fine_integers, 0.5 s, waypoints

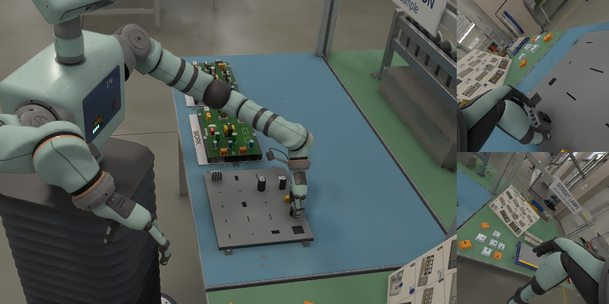R 366 -435 422, 0 0 -100, 100 0 0, 81, tips 13 -10 103, 18 89 104, 3 90 105. L 568 170 29, 0 0 -100, -43 90 0, 28, tips 13 -11 105, 13 -67 106, 6 -36 62. Base. Camera 635 -942 1040, -19 78 -60, 96 27 4
36596,-43499,42206,-22211,-22212,-11,8060,1261,-1034,10330,1783,8898,10428,339,8963,10528,56787,16983,2933,6929,-30596,-13,2821,1312,-1105,10464,1286,-6746,10551,565,-3626,6205,0,0,0

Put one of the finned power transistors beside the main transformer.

36609,-43512,42195,-22210,-22211,-15,8060,1258,-1031,10331,1785,8896,10429,337,8961,10529,56751,17057,2825,6938,-30602,-22,1534,1323,-1929,10467,1287,-5669,10554,567,-3631,6160,-1,-20,-2
